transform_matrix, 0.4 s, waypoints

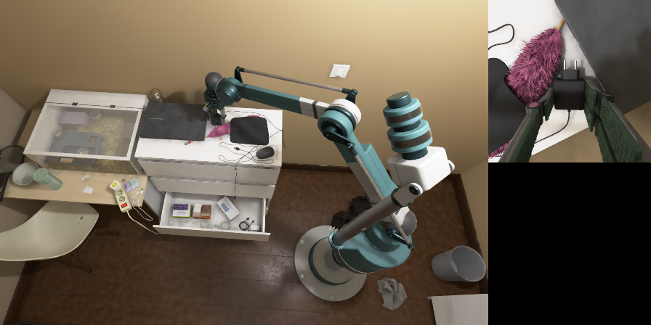R 600 871 1025, 0 0 -100, 55 84 0, 55. Camera -350 680 2437, 43 2 -90, 7 -100 1
matrix: -0.838 0.546 -0.001 0.600 0.546 0.838 -0.003 0.871 -0.001 -0.003 -1.000 1.025; gripper: 0.055

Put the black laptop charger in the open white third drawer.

matrix: -0.808 0.584 -0.076 0.591 0.580 0.812 0.074 0.870 0.104 0.016 -0.994 1.166; gripper: 0.045
